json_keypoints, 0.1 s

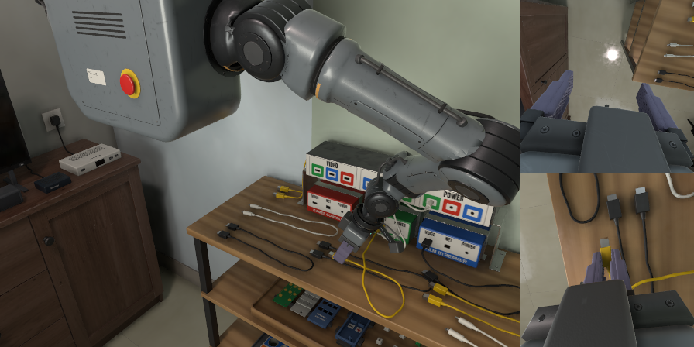R 272 -262 51, -2 40 -91, 100 5 0, 14. L 360 370 359, 0 0 -100, 0 -100 0, 94. Base. Camera -471 -613 704, 69 55 -46, 60 -80 -5
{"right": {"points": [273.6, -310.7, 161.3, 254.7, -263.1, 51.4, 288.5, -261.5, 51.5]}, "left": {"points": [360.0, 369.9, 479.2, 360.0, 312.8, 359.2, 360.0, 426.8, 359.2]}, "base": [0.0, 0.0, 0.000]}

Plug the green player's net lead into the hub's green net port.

{"right": {"points": [273.2, -314.8, 200.3, 266.7, -265.9, 90.4, 286.7, -267.2, 90.5]}, "left": {"points": [359.9, 369.7, 479.1, 359.9, 312.7, 359.1, 359.9, 426.7, 359.1]}}
